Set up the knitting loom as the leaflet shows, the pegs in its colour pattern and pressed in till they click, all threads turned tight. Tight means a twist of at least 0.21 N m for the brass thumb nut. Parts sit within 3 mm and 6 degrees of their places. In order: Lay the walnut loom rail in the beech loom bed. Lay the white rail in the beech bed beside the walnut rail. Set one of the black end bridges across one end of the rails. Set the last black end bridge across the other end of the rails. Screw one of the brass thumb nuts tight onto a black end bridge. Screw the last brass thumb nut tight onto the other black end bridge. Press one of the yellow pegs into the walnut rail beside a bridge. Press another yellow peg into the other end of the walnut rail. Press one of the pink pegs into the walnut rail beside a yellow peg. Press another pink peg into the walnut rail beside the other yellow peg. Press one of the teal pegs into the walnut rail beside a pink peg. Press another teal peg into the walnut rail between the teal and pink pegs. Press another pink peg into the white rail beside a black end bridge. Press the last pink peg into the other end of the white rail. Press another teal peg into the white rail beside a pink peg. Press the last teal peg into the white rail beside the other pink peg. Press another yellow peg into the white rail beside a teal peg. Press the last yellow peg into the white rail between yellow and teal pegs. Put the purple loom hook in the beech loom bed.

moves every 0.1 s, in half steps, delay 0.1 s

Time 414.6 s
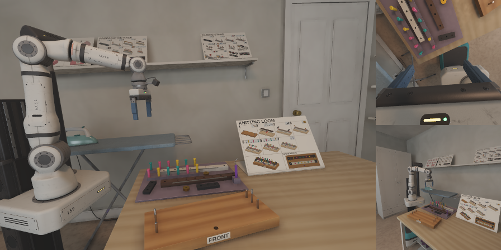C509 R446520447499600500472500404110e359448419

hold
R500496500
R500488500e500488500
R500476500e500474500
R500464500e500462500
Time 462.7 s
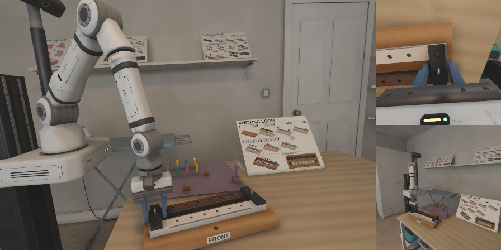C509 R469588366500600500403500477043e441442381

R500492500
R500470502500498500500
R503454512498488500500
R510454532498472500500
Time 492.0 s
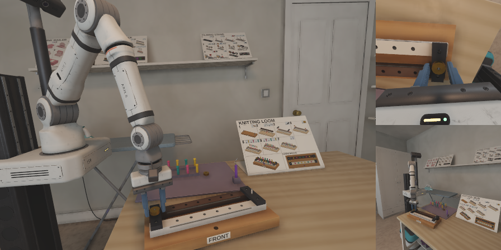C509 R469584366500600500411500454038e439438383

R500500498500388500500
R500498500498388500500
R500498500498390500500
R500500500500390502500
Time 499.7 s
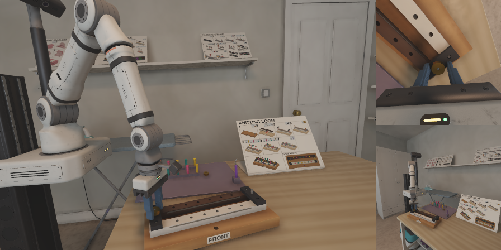C509 R469584366500600500471500404038e439438383

R500500500500390500500
R500498500500390500500
R500498500498388500500
R500500500498388500500
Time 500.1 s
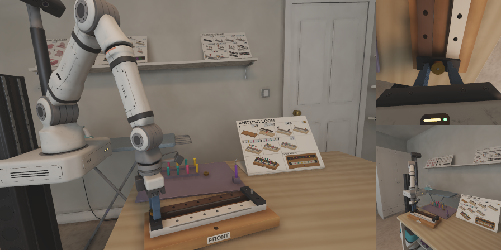C509 R469584366500600500548500413038e439438383

R500500500500390500500
R500500500500390500500
R500500500500390500500
R498500500498406500500
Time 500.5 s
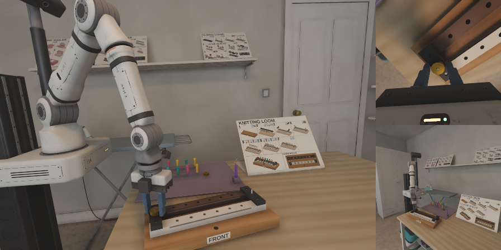C509 R469584366500600500597500474038e439438383

R500500500498428500500
R500500500500458500500
hold
R500500500500498500500
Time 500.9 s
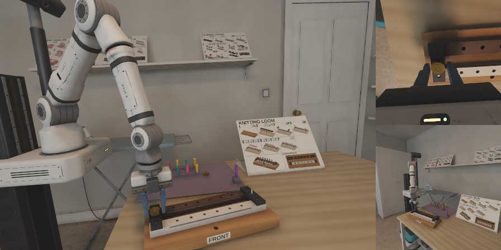C509 R469584366500600500596500527038e439439383

R500498500
hold
hold
hold
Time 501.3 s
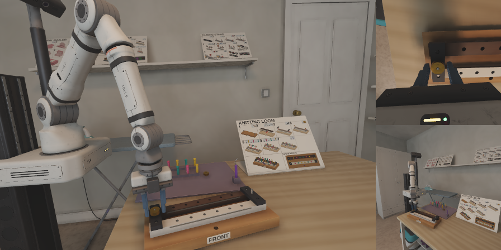C509 R469584366500600500596500528038e439438383

R500500500500500500487
hold
hold
hold
R502500500500508500500
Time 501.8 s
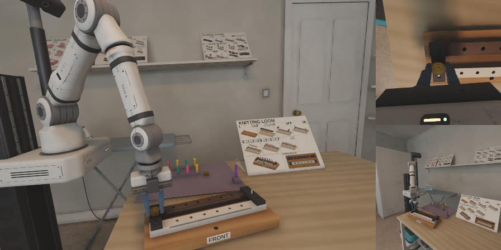C509 R469584366500600500596500528030e439439383

R502500500500530500493
R502500500500558500504
R502500500500584500500
R502500500500602498500
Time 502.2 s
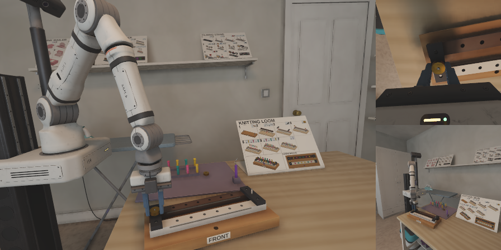C509 R469584366500600500600500508029e439439383

R502500500500610498500
R502500500500612498500
R502500500501612498500
R502500500500612498500
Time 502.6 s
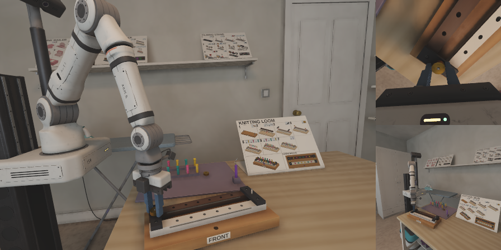C509 R469584366499600500577500437029e439439383

R502500500500612498500
R502500500500612498500
R502500500500612498500
R502500500500610500500
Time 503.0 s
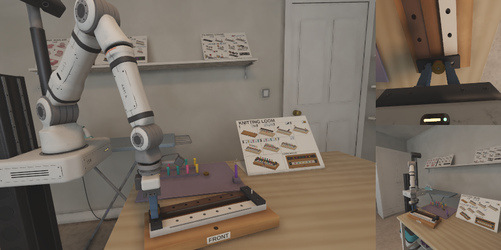C509 R469584366500600500508500400029e439439383

R502500500500610500500
R502500500500610498500
R502500500500612498500
R502500500500612498500
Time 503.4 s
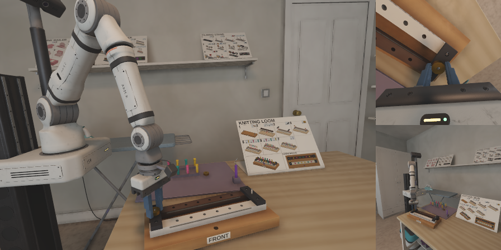C509 R469584366499600500434500425029e439439383

R502500500501610498500
R502500500501610498500
R502500500500612498500
R501500498500612498500
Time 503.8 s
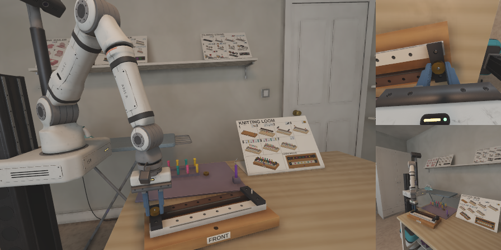C509 R469584366500600500400500495029e439439383

R501500498500610498500
R501500498500610498500
R502500500500612498500
R502500500500602498500
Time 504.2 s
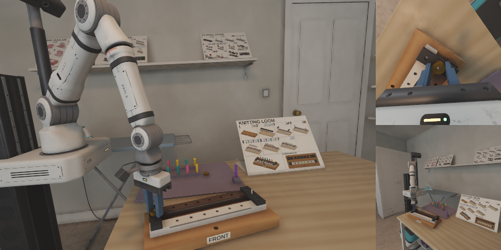C509 R469584366500600500427500568030e439439383

R502500500500574498500
R500500500500500500500
hold
hold
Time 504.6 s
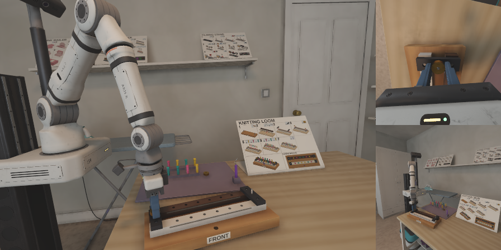C509 R469584366500600500463500593029e439439383

hold
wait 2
R500500500500504500500
R500500500500508500500
R500500500500514500500
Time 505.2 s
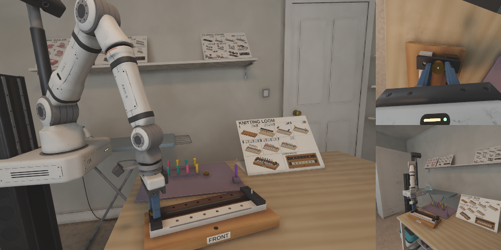C509 R469584366500600500458500591029e439439383

R500500500500514500500
R500500500500510500500
hold
hold
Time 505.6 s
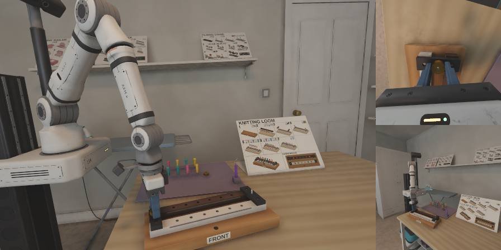C509 R469584366500600500464500593029e439439383

R498500500500504500511
hold
R498500500500502500500
hold
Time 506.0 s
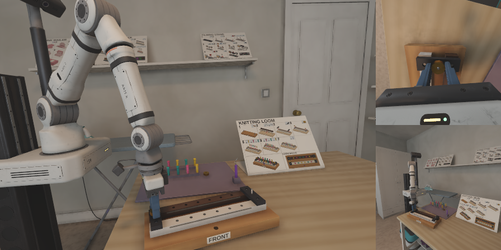C509 R469584366500600500465500594034e439439383

hold
hold
R500496500
R500480500500498500500
R503464505500494500500
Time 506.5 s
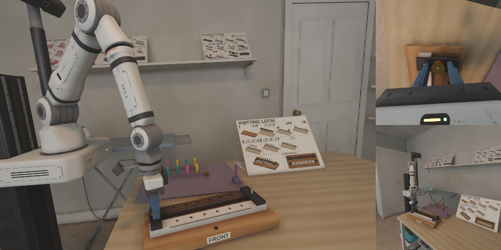C509 R469584366500600500465500594040e439438383

R513468526500480500500
R524482548500462500500
R537498567500444500500
R545506579500432500500
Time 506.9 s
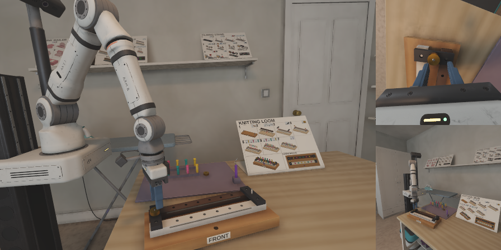C509 R471578371500600500452500588040e437434388

R547510587500426500500
R545512590500424500500
R545512590500424500500
R547510589500424500500
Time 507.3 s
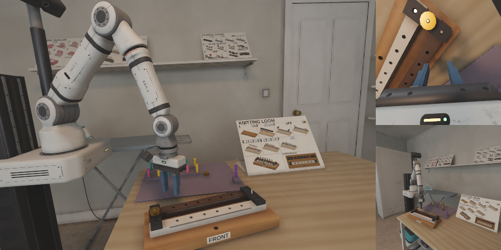C509 R481580388500600499415500552040e444437399

R548510591502424500500
R548510591502426500500
R547510589500426500500
R545510590500424500500
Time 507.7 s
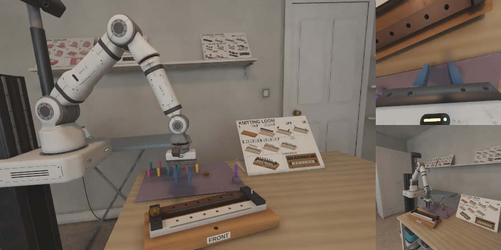C509 R491583407500600500400500500040e449440412

R545510590502424500500
R545510590502426500500
R547510587500426500500
R547510589500424500500
